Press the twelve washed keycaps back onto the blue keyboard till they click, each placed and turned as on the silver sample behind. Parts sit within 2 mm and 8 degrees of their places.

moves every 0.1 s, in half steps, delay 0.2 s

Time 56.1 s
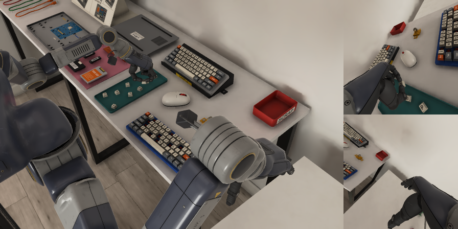C546 R528641337500600500574500567096t515488623i521606624m504606625r487607622l472604602e474649286 L461717503500600500402500518003t518467606i519442608m506455563r490458556l478458551e366680479

L504500450500578500500e544466523
L502500449500576500500e550466521
L502498449500576500500e556468516
L502498449500578500500e564468508
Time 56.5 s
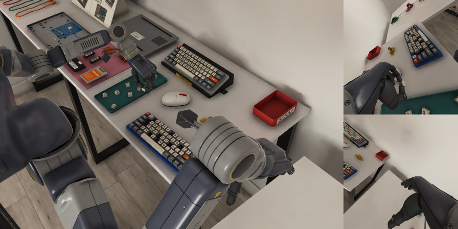C546 R529641337500600500574500567096t515488623i521606624m504606625r487607622l472604602e474649286 L462717492500600501428500569003t518467606i519442608m506455563r490458556l478458551e375673484

L502498449500578500500e568468503
L502500449500576500500e569468497
L502500449500576500500e571470491
L502500449500576500500e572470485
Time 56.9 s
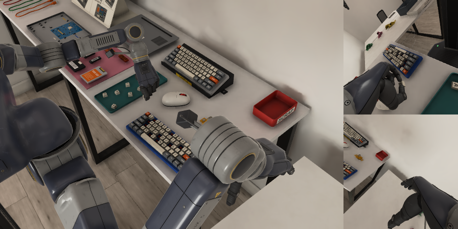C546 R529641337500600500574500567096t515488623i521606624m504606625r487607622l472604602e474649286 L463717481500600501478500598003t518467606i519442608m506455563r490458556l478458551e389667484

L502504449500576500500
L504508450500576500500
L502512451500574500500
L502512455500568500500
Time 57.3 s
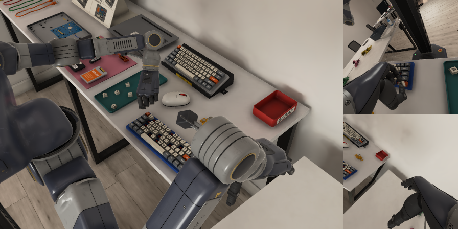C546 R529641337500600500574500567096t515488623i521606624m504606625r487607622l472604602e474649286 L464719470500600500535500594003t518467606i519442608m506455563r490458556l478458551e403662480

L501514461500558500500
L500516474500542500500
L497514486500524500500
L496508494500510500500
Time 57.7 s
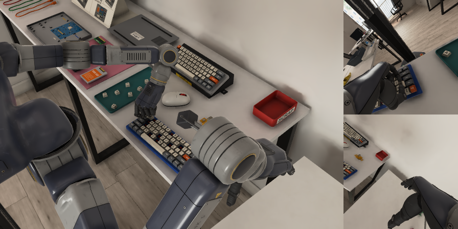C546 R529641337500600500574500567096t515488623i521606624m504606625r487607622l472604602e474649286 L465722461500600500571500570003t518467606i519442608m506455563r490458556l478458551e413660473

hold
hold
hold
L500508500
L500516500t500496498i500505498r499499500
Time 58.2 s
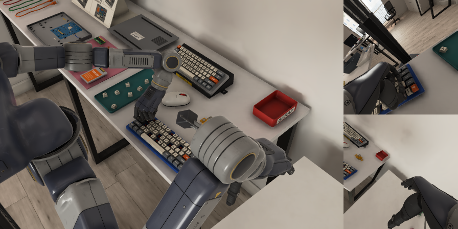C546 R528641337500600500574500567096t515488623i521606624m504606625r487607622l472604602e474649286 L465723461500600500574500567003t518467606i519442608m506455563r490458556l478458551e414660472

L498516499t500497498i500504498
L498510499t500498499i500503499l500500501
Lt500499499i501501499r501500500l500500501
Lt500501500i501499500r501501500l501500500
